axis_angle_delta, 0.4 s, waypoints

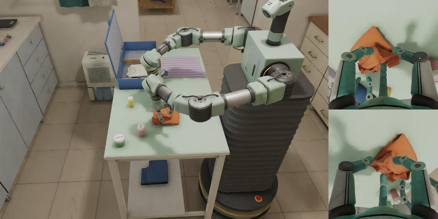R 552 -72 915, -24 16 -96, -22 95 21, 50, tips 0 -33 147, 28 17 146, -28 16 146. L 537 67 913, -24 -16 -96, 21 95 -21, 50, tips 0 33 147, 29 -17 147, -29 -16 147. Base. Camera 573 1094 1855, -3 -75 -66, -100 4 -1

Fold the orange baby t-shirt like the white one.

right position: -5.3 -0.8 6.1; rotation: -0.01 -1.00 -0.01 14.0; gripper: 5.0; thumb: 0.0 0.0 0.0; index: 0.0 0.0 0.0; middle: 0.0 0.0 0.0
left position: -4.1 1.3 6.1; rotation: 0.01 -1.00 0.00 13.7; gripper: 5.1; thumb: 0.0 0.0 0.0; index: 0.1 0.0 0.0; middle: -0.1 -0.1 0.0
base: 0.0 0.0 0.0
